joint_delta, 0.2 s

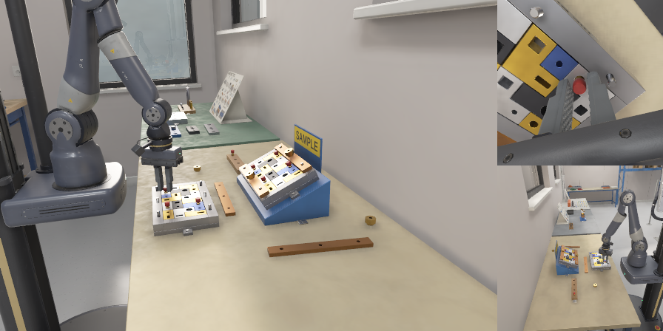R joints 18 25 128 0 28 102, 299 -79 50, 0 0 -100, -87 50 0, 18. Torso joints 537. Base. Camera 296 -1137 457, 23 92 -32, 97 -25 -3

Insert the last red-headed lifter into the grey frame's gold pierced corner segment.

R448462475500562552525 B500500500
